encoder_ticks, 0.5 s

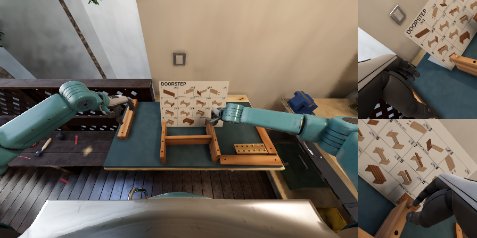R joints 64 43 -91 99 28 -59 76, 504 -195 166, 3 0 -100, 100 0 3, 7, tips 15 31 125, 15 63 125, 6 43 74. L joints 40 56 -43 117 49 -70 30, 457 246 277, 0 0 -100, -95 32 0, 72, tips 15 -3 124, 21 -90 126, 4 -90 125. Torso joints 529. Base. Head 0 52. Camera 92 0 705, 62 0 -78, 0 -100 0
2774,2539,1009,3177,2364,1381,2908,7,15,31,125,15,63,125,6,43,74,2501,2680,1555,3380,2602,1253,2394,72,15,-3,124,21,-90,126,4,-90,125,529,0,0,2048,2047,2634

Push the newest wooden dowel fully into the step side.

2740,2517,1002,3125,2345,1415,2912,6,15,31,125,15,62,125,6,43,74,2505,2675,1554,3374,2603,1251,2390,72,15,-3,125,21,-90,126,4,-90,126,528,0,0,2048,2048,2633
